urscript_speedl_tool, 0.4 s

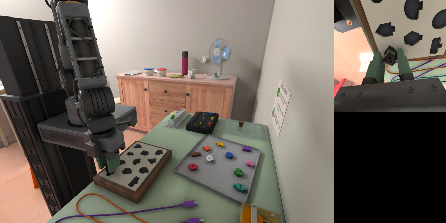R -173 317 377, 0 100 0, 90 0 -44, 27. Base. Camera 377, -1 39 92, 100 2 0

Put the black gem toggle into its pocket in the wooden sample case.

speedl(in_tool([-0.004, 0.002, 0.014, 0.00, 0.00, 0.00]), a=5)
rq_move(255)
set_base([0.000, 0.000, 0.000])
